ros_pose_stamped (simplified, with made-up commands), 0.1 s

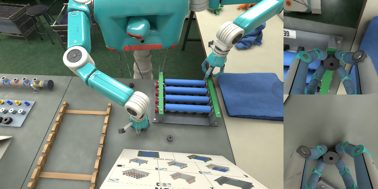R 535 -39 776, 0 -1 -100, -99 12 0, 24, tips 0 -18 124, 20 0 124, 0 20 124, -21 0 123. L 314 324 880, 0 1 -100, -74 67 1, 26, tips 0 19 123, 17 0 123, 0 -21 123, -22 0 123. Base. Camera 787 -21 1417, -56 0 -83, 5 100 -3
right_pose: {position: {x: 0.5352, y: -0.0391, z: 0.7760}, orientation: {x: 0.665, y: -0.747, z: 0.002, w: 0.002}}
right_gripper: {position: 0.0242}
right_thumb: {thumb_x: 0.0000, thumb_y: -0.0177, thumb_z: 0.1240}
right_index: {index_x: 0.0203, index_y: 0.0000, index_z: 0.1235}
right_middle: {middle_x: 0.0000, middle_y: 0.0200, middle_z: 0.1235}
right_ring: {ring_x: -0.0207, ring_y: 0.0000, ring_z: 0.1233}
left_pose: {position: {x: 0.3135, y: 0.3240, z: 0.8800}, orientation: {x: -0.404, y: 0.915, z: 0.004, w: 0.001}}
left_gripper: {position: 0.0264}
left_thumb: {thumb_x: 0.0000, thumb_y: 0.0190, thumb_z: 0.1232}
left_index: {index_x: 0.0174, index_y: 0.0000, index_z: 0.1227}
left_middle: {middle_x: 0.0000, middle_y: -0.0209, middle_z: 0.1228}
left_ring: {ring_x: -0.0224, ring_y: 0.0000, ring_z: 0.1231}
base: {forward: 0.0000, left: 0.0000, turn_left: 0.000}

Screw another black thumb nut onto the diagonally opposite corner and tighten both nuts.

right_pose: {position: {x: 0.5355, y: -0.0391, z: 0.7758}, orientation: {x: 0.665, y: -0.747, z: 0.002, w: 0.003}}
right_gripper: {position: 0.0092}
right_thumb: {thumb_x: 0.0000, thumb_y: -0.0137, thumb_z: 0.1220}
right_index: {index_x: 0.0153, index_y: 0.0000, index_z: 0.1215}
right_middle: {middle_x: 0.0000, middle_y: 0.0150, middle_z: 0.1216}
right_ring: {ring_x: -0.0157, ring_y: 0.0000, ring_z: 0.1213}
left_pose: {position: {x: 0.3152, y: 0.3259, z: 0.8807}, orientation: {x: -0.582, y: 0.813, z: -0.005, w: 0.001}}
left_gripper: {position: 0.0367}
left_thumb: {thumb_x: 0.0000, thumb_y: 0.0260, thumb_z: 0.1232}
left_index: {index_x: 0.0254, index_y: 0.0000, index_z: 0.1227}
left_middle: {middle_x: 0.0000, middle_y: -0.0279, middle_z: 0.1228}
left_ring: {ring_x: -0.0284, ring_y: 0.0000, ring_z: 0.1231}
